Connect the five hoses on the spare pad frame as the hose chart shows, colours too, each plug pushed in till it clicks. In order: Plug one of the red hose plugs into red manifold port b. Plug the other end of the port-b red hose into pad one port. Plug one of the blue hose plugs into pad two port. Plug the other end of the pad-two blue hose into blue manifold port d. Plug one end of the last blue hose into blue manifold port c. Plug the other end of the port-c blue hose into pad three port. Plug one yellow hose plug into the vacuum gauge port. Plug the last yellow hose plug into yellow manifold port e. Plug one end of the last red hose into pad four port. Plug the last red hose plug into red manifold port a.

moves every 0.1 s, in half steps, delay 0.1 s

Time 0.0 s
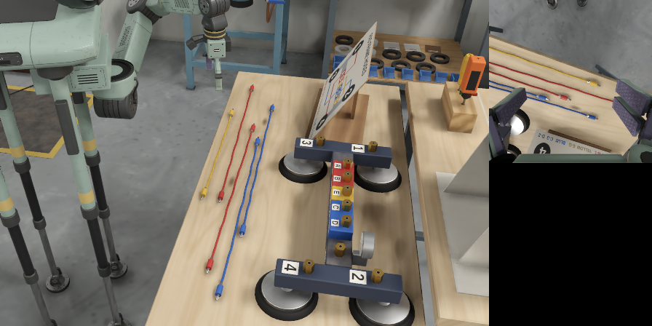C539 R483706614500600500483500599120e422674674

hold
B500499500
B498496501
B496492503
B495488505
B494484506
B492480507
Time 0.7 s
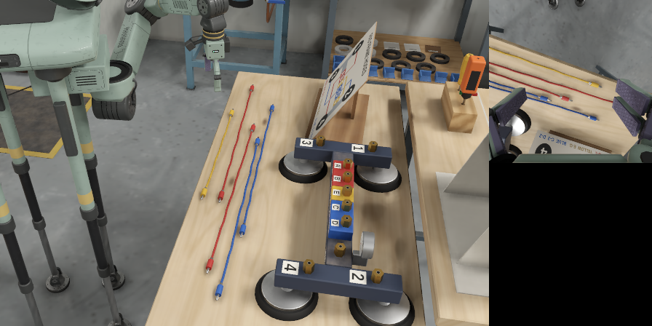C539 R482706612500600500482500598120e421674672

B490477508
B488473509
B487470511
B487467512
B486465512
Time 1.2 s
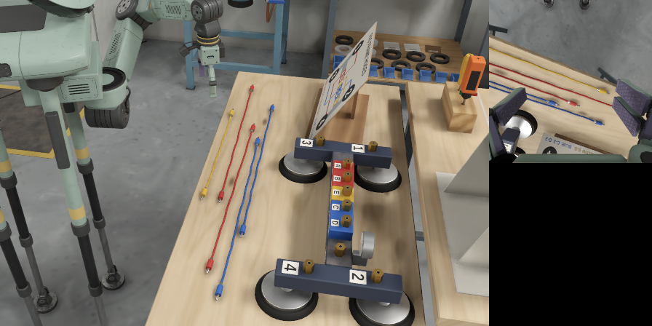C539 R477706601500600500479500598120e414674657

B484462513
B483460514
B483458515
B482456516
B482455516
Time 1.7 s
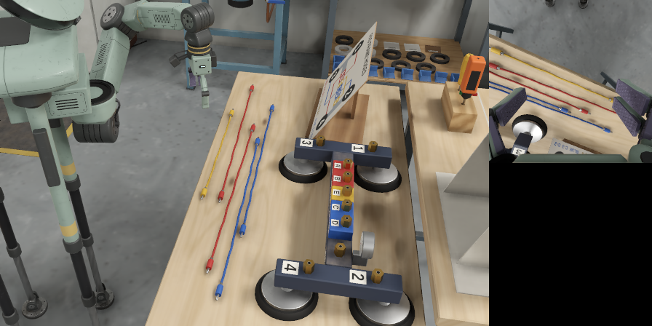C539 R472706585500600500474500596120e405674637

B481455516
B481454517
B482455516
B482455516
B482455516
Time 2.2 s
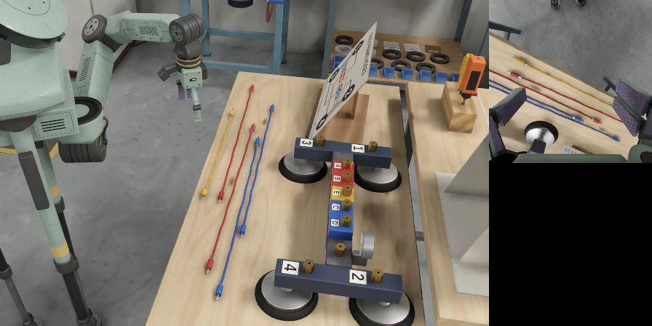C539 R467706569500600500468500595120e398674619

B482456516
B482458515
B483460514
B484462513
B485464513
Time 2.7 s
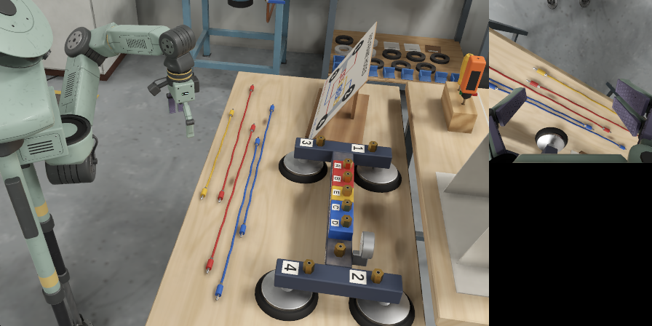C539 R463706551500600500463500593120e391674598

B486467512
B487469511
B489473509
B491477508
B492480508
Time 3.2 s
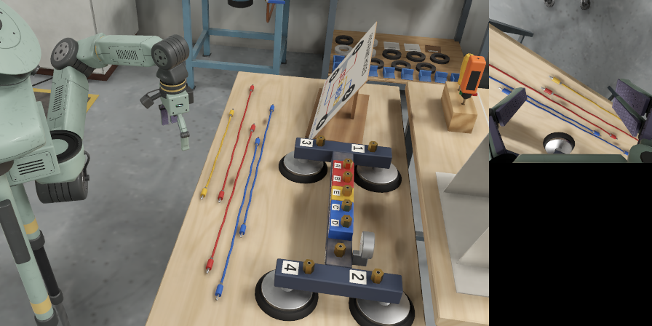C539 R460706537500600500459500591120e386674581

B493483506
B494487505
B496491503
B498496502
hold
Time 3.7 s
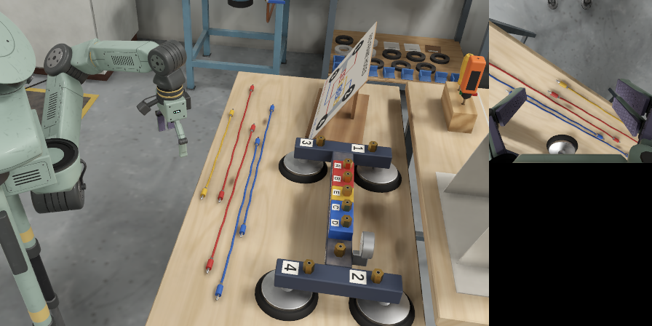C539 R459706531500600500457500590120e384674573

hold
hold
hold
R525510537500494500460
R552520576501488501460
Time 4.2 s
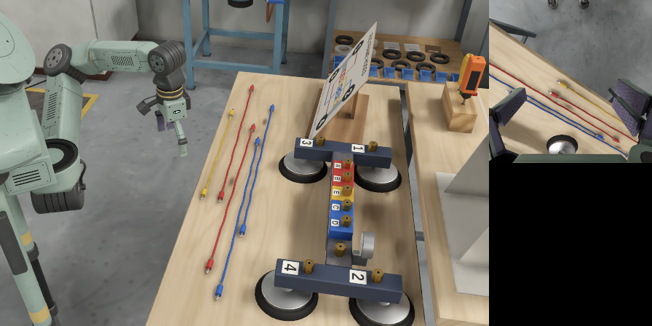C539 R459706532500600500457500590120e385674573

R564524593501486501460e526512508
R563524591503484500460
R563522594504480498460
R563524594504476498460
R563524594504474498460
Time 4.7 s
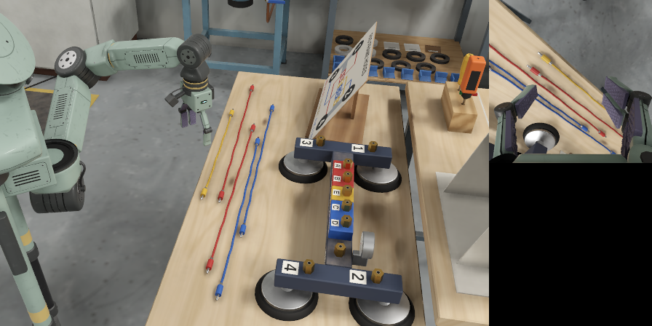C539 R474712553499600501445499584092e392677575

R564524593506472500460
R566524594507468498460
R564524593507466498464
R561524593507464498500
R561522590507462498500
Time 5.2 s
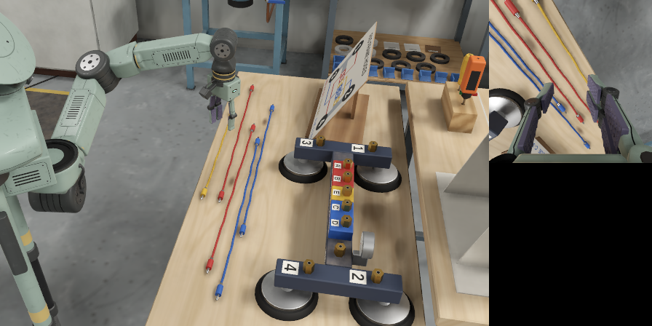C539 R492718577498600503425496566046e405680575

R558522587508462497500
R557520583508462497500
R557520583508460497500
R552524576508462497500
R540544559507470496500
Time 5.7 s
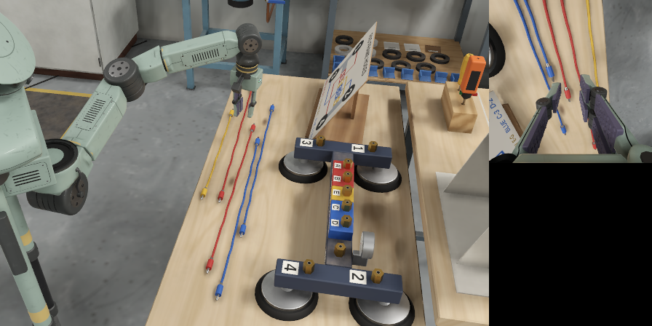C539 R507724599497600507407495536028e425683571

R523560537506482497500
R511544521504490498500
hold
hold
hold
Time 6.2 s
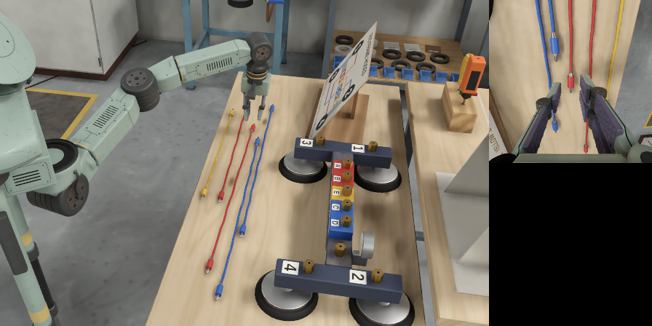C539 R513734609497600509402495520028e433689569

R499532504
R496562507500498500500
R495570506500498500500
R496552504
R497534500
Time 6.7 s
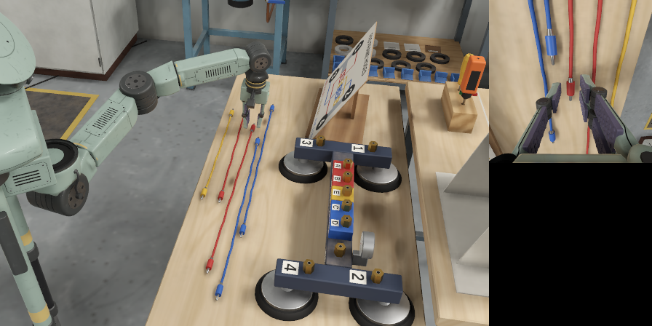C539 R512744610497599510402495520028e431694571

R499520499
R500508500
hold
R500500500500500500472
R500500500
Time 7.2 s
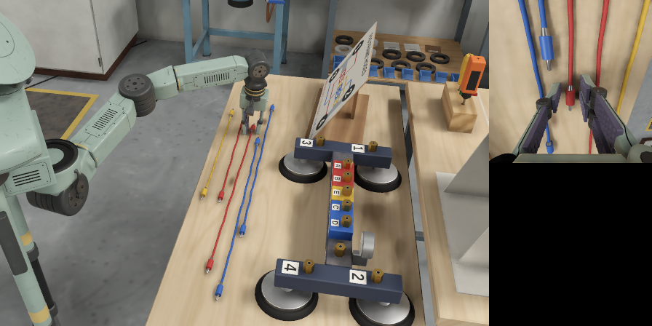C539 R512748610497599510402495520028e430696572

hold
hold
hold
hold
hold
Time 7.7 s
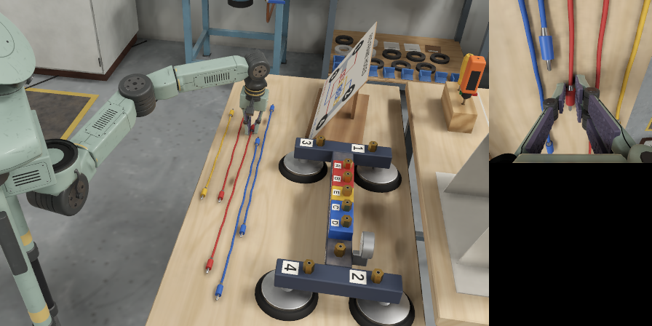C539 R512749610497599510402495520014e430696572

hold
hold
hold
R503468497
R507434493500498497500
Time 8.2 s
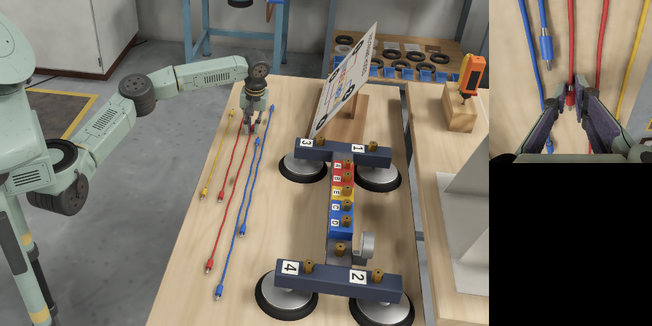C539 R512748610497599510402495520014e430696572

R522416474500492492500
R538418456498488487500
R550420446497484483500
R550426446494480478500
R551430449492476473500
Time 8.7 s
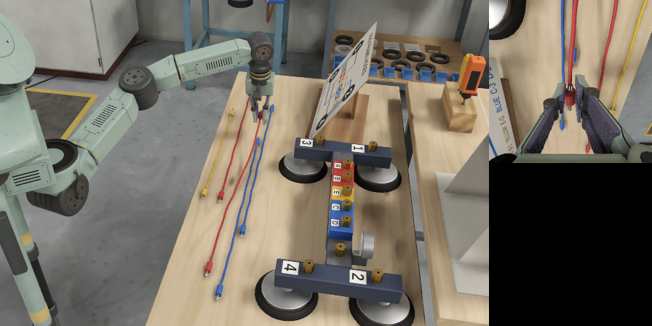C539 R519729601505600509401504512014e433687568

R549440447489474474500
R543452445489476474500
R539462441489476474500
R530470438486476474500
R527478435483476474500
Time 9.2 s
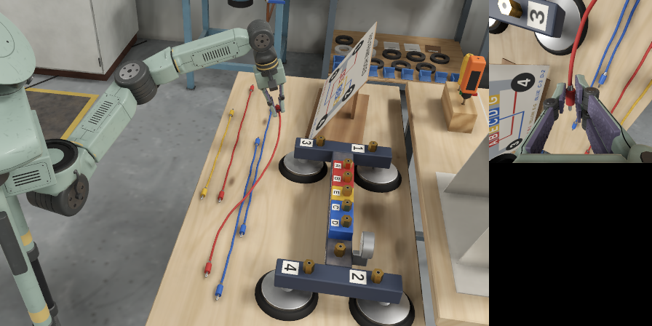C539 R531714587527596504404527488014e430682568

R526484434483478474500
R526484434482478475500e466500513
R525484435482478475500
R525482438481480477500
R526484442479480475500
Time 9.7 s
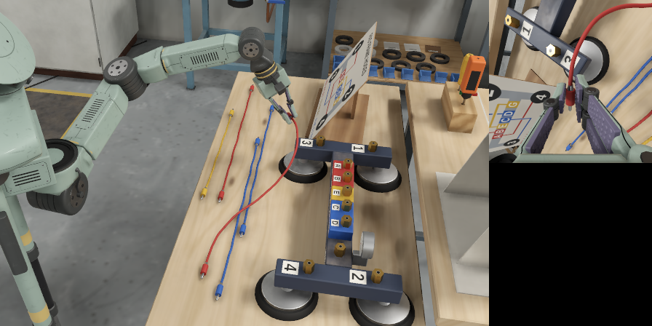C539 R539708568550587498420545461014e421682572

R526484442478480474500
R528484444476480475500
R528484444475482477500
R528486447478484477500
R528486447476484475500
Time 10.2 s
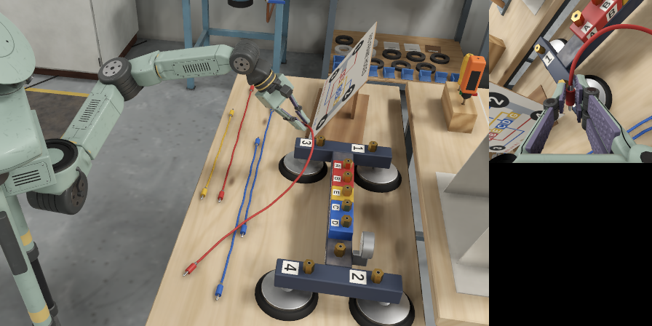C539 R545704554566575492437550440014e419684573

R528486447475484477500
R529486448474484478500
R529486451472486477500
R528486452472486477500
R529486451471488478500
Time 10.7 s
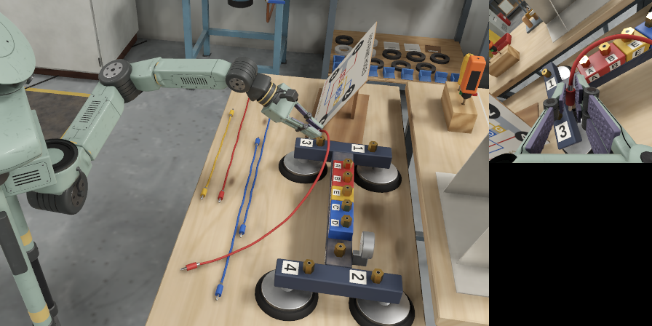C539 R553701540581557488457544421014e419686574

R529486451471490478500
R529486451469492477500
R528486452471494478500
R529486454470494480500
R529488454468492479500
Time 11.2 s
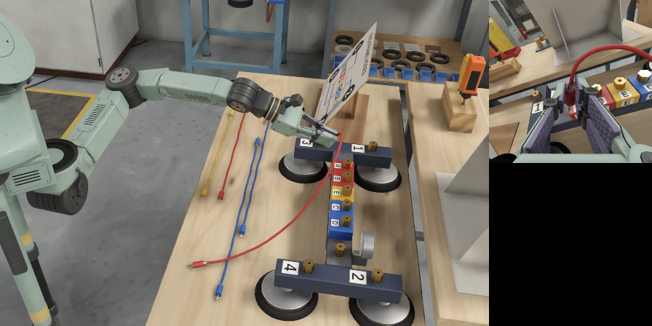C539 R561697526592534482473526407014e425694574

R529488454468492479500
R528490455471494478500
R525504458472494480500
R521524468477494484500
R512546481485496489500e522584485
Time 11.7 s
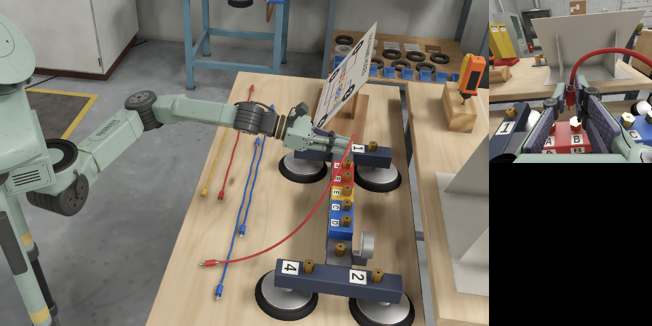C539 R568696514598513482481503402014e436717571

R504556493
R500538500
R500514500
hold
hold
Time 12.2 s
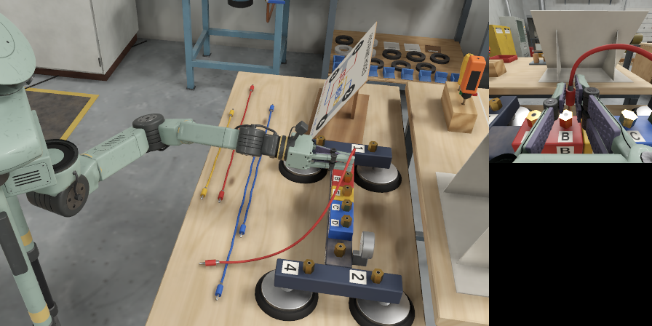C539 R569704512598509483483500402014e437726570

hold
hold
hold
R502504507497498500500
R502508513
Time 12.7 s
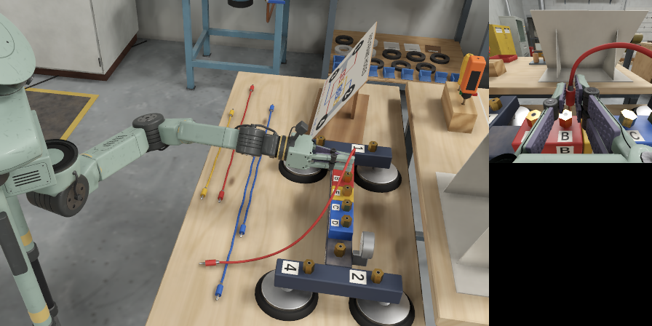C539 R569704512598509483483500402014e437726570

R502510513497500500500
R500510508497500500500
R500512503
R500514500
R500514500
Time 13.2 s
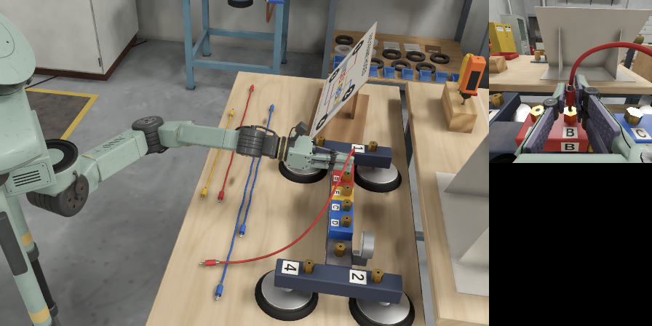C539 R569707515598508483483498401014e436729570

R501516501
R501514501
hold
hold
hold
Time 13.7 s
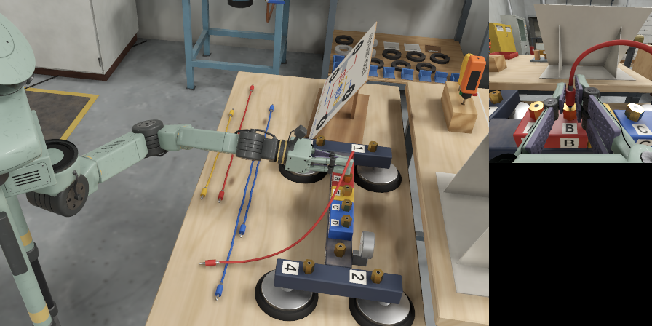C539 R569709514598508483483498401014e435731570

R501512501
R503520500500500503500
R504528501
R504534501
R504540501502498507500e497504500
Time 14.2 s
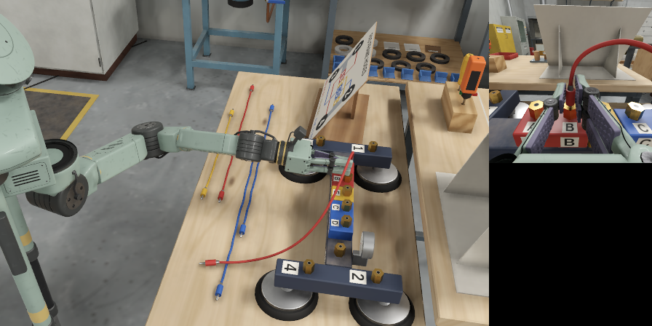C539 R569710514598507483483498401014e435734569

R504540501e500498500
R504538501
hold
hold
hold
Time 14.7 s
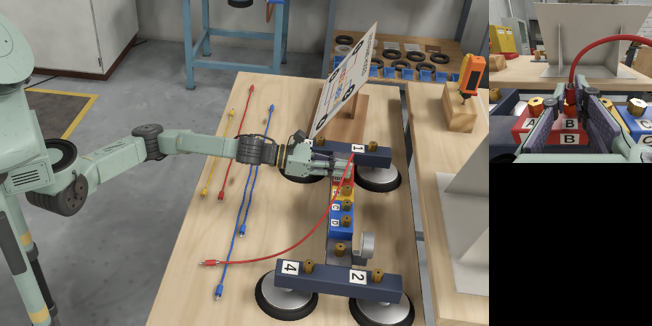C539 R569711514598506483483498401014e435734569

R504514501500500508500
R501500501499500507500
R501496501
hold
hold
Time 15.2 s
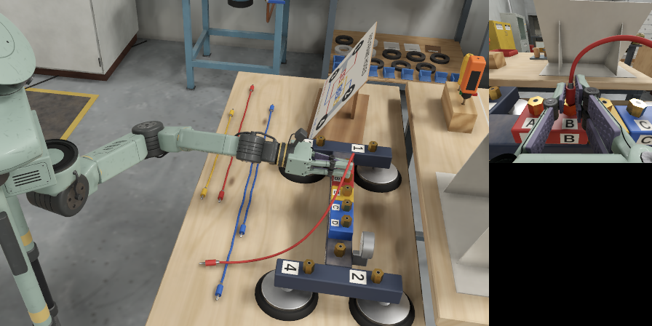C539 R569711514598509483483497401014e435732570

R501496501501500499514
hold
hold
hold
hold
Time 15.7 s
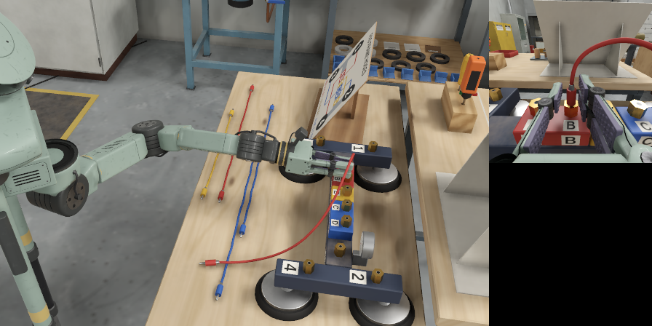C539 R570711515598509483483498401028e435731570

hold
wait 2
R458492504499500501500
R417484507500500506500e442486530
R408490493501498517500e445456533
R421504473501500528500e463432525
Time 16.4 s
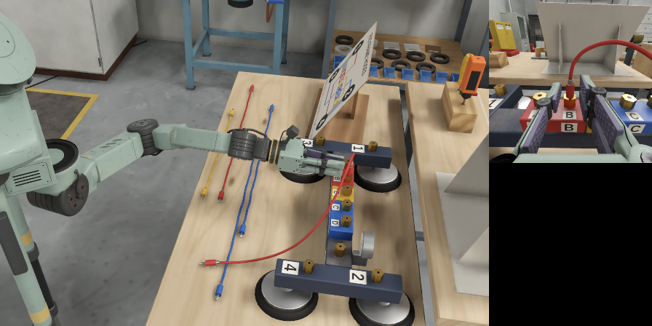C539 R558709516598512484484497401028e427728575

R435516461500500535500e485422513
R442516460500498538500e495418509
R442518457500498538500
R443516458500498538500
R443518458501498540500
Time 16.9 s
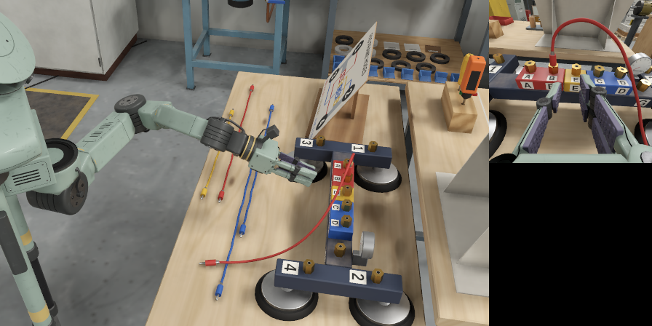C539 R543712507591538485486493401028e425713577

R443516458503498538500
R442516457500498538500
R443516458500498538500e519444482
R443516458503496538500
R442516457503496538500
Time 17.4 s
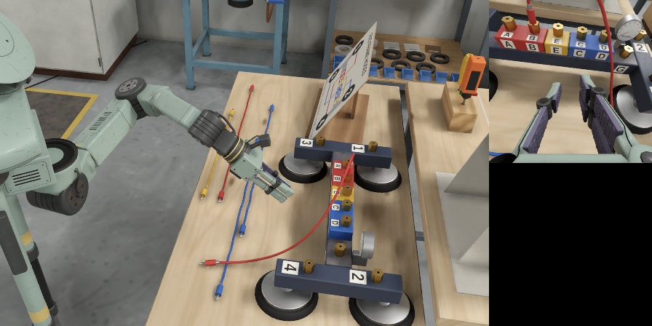C539 R528716496574566487491490401028e428698573

R443514458503496538500
R443514458501496540500
R442514457503496538500
R440516458503496538500
R442514460503494538500
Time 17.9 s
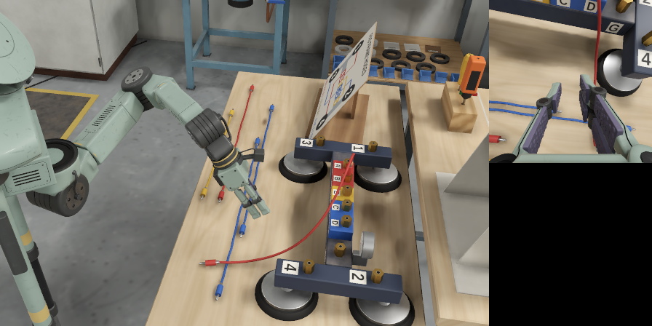C539 R512720485548587491498491400028e436686566

R445514460504494537500
R443514458504496537500
R440514458504496537500
R442514460504494537500
R446518461504494534500
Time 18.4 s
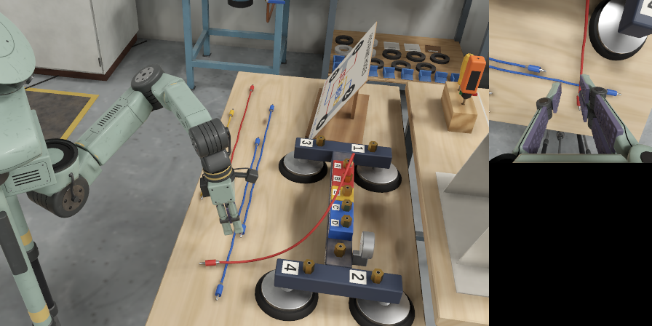C539 R496724475517598496504496400028e446679556

R459540470502496527500
R475558482502498518500
R488544492
R497514497500500503500
R499500499
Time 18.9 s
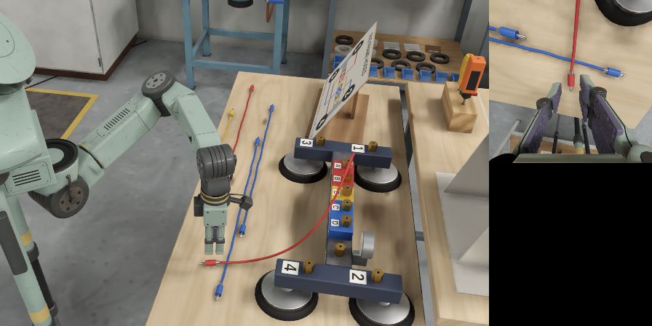C539 R487734468496600500508500400028e452681550

hold
R501506501497500500500
R504530504484500499500e491544530
R504554507474502498500e483576550
R504562504479502499500e486568542
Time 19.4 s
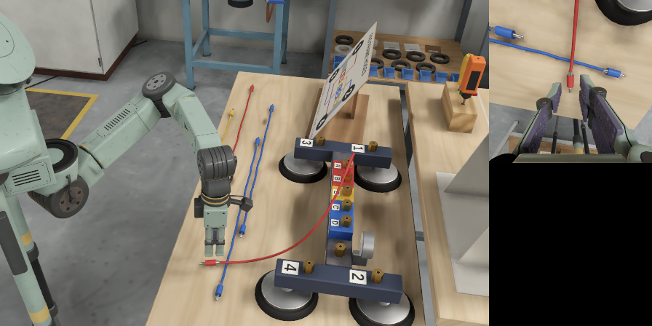C539 R487738468496600493508493401028e451689556

R503552497489502500500
R501536496
R501520499
hold
hold
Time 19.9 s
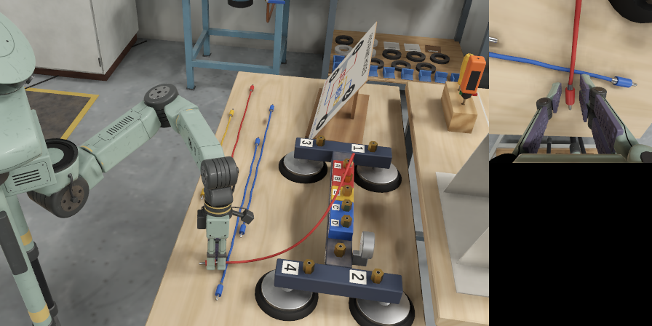C539 R488748468496599485507485401028e451695558

R500502500500498500473
hold
R500502500500500500500
hold
hold
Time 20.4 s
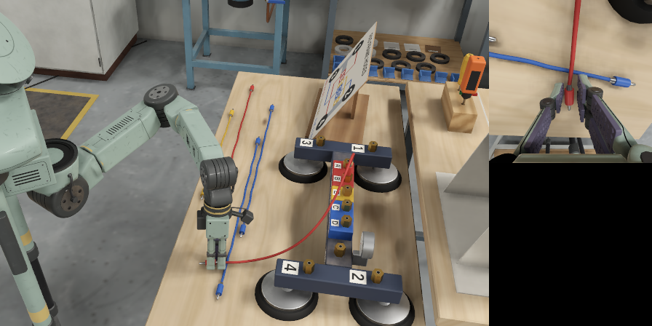C539 R488748468497599485507485401017e451695558

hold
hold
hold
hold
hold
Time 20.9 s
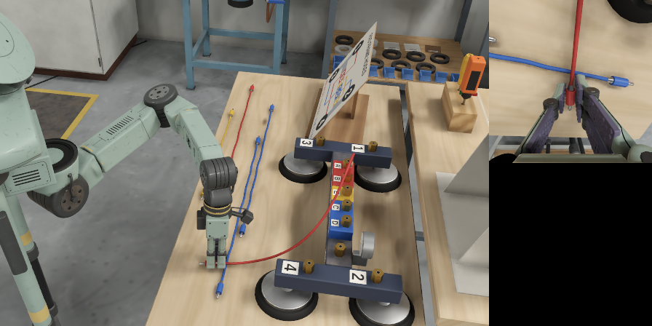C539 R488748468497599484507485401014e451695558

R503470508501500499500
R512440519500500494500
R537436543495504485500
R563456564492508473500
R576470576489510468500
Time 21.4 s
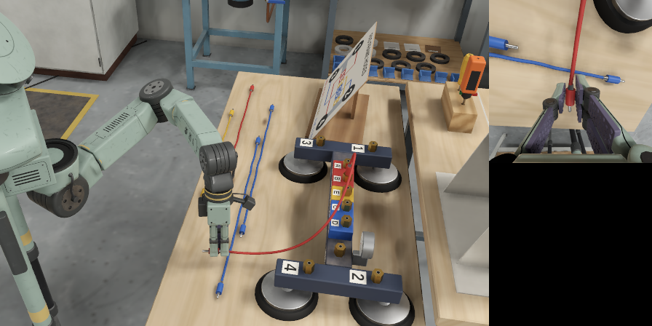C539 R492739472502599483505483402015e447692561

R578472578489510465500
R578472578490508464500
R581472581492508462500
R579474579492508462500e461550527
R579472579492506462500e465552522
